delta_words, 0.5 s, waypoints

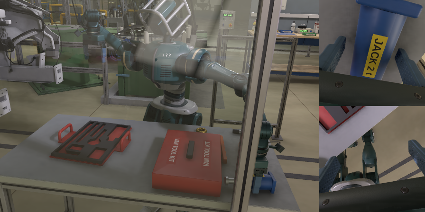R -323 298 1422, 0 100 0, -82 0 57, 110. L 346 615 844, 0 100 1, -3 1 -100, 80. Base. Camera 641, 1 36 93, 100 -2 0

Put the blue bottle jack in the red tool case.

R right 0 L left 1 down 1 tipaway 0 close 33 B500500500
